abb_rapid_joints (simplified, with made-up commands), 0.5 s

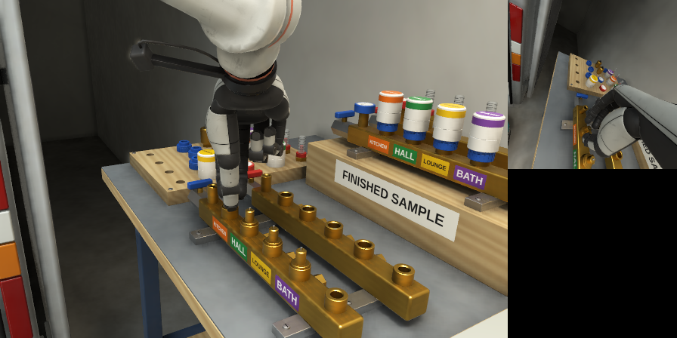R joints 39 12 100 15 84 -127, 527 -201 948, 0 0 -100, 65 76 0, 20, tips 21 46 177, 34 88 178, 8 87 178, -14 60 83, -31 58 76. Torso joints 403. Base. Camera 153 -672 1202, 62 70 -34, 75 -66 2
MoveAbsJ [38.6,12.3,100.2,15.1,84.4,-126.6], v10, fine, tool0;
g_MoveTo 20.2;
Set_thumb [21.3,45.9,176.5];
Set_index [33.8,88.0,178.3];
Set_middle [8.4,86.9,178.2];
Set_ring [-14.0,59.9,83.4];
Set_little [-31.4,58.2,76.0];
Set_torso [402.5];
Set_base [0.0,0.0,0.0];

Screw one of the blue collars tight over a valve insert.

MoveAbsJ [38.6,11.9,99.6,14.5,85.4,-126.3], v20, fine, tool0;
g_MoveTo 22.2;
Set_thumb [21.5,45.0,176.5];
Set_index [33.8,88.8,178.4];
Set_middle [8.4,87.7,178.3];
Set_ring [-13.9,57.4,92.5];
Set_little [-29.7,54.4,83.0];
Set_base [0.1,0.0,0.0];
